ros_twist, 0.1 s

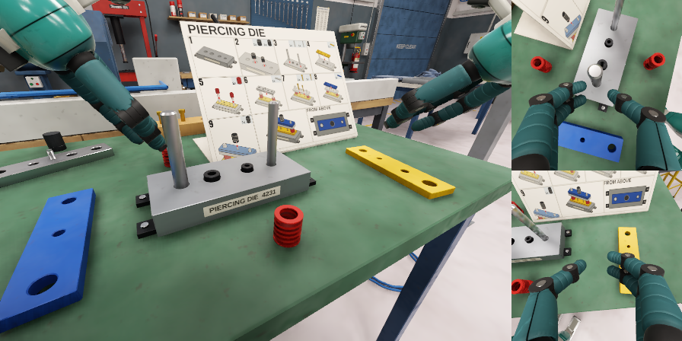R 512 -174 977, 60 35 -72, 50 -87 -1, 30, tips 0 -24 146, 12 23 147, -12 23 146. L 429 160 972, 38 -30 -87, -68 -73 -4, 30, tips 0 24 145, 12 -23 147, -12 -23 147. Base. Head 5 28. Camera 199 9 1050, 88 8 -47, 9 -100 0

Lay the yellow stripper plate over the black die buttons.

right_twist: {linear: {x: 0.035, y: -0.018, z: -0.014}, angular: {x: -0.10, y: 0.17, z: 0.00}}
right_gripper: {position: 0.031}
right_thumb: {thumb_x: 0.000, thumb_y: -0.018, thumb_z: -0.005}
right_index: {index_x: 0.000, index_y: 0.000, index_z: 0.000}
right_middle: {middle_x: 0.000, middle_y: 0.010, middle_z: 0.000}
left_twist: {linear: {x: -0.007, y: 0.019, z: 0.035}, angular: {x: 0.00, y: 0.00, z: 0.00}}
left_gripper: {position: 0.030}
left_thumb: {thumb_x: 0.000, thumb_y: 0.000, thumb_z: 0.000}
left_index: {index_x: 0.000, index_y: 0.000, index_z: 0.000}
left_middle: {middle_x: 0.000, middle_y: 0.000, middle_z: 0.000}
cmd_vel: {linear: {x: 0.000, y: 0.000}, angular: {z: 0.00}}
head: {pan: 0.00, tilt: 0.00}
